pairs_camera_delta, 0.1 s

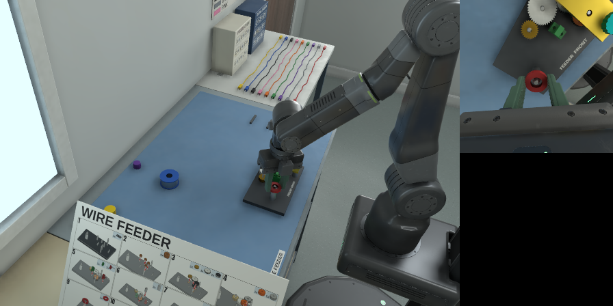R 126 90 1095, -7 77 64, 95 -14 27, 34. Base. Camera 1688, 7 -76 -64

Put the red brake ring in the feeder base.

position x=-1 y=+4 z=+3 grip=-9 | base forward=+0 left=+0 turn_left=+0.0
